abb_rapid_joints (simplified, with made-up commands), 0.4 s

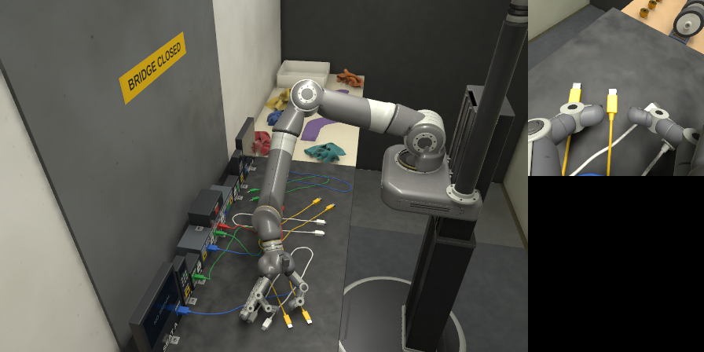R joints -1 71 44 100 9 27 -37, 400 485 35, -35 65 -67, 84 54 9, 27, tips 0 -26 158, 30 125 157, 0 24 160, -30 121 160. Torso joints 868. Camera 225 1206 1047, 24 -78 -58, -96 -27 -3
MoveAbsJ [-0.5,71.2,43.7,100.2,9.2,27.1,-36.8], v10, fine, tool0;
g_MoveTo 27.5;
Set_thumb [0.0,-26.4,158.0];
Set_index [30.3,124.9,156.9];
Set_middle [0.0,24.3,160.0];
Set_ring [-30.3,121.2,160.1];
Set_torso [867.7];

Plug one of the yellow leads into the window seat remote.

MoveAbsJ [-0.1,71.4,43.8,100.6,9.2,26.2,-37.0], v20, fine, tool0;
g_MoveTo 27.1;
Set_thumb [0.0,-26.8,158.2];
Set_index [30.3,125.0,156.7];
Set_middle [0.0,23.3,160.0];
Set_ring [-30.3,124.2,157.0];
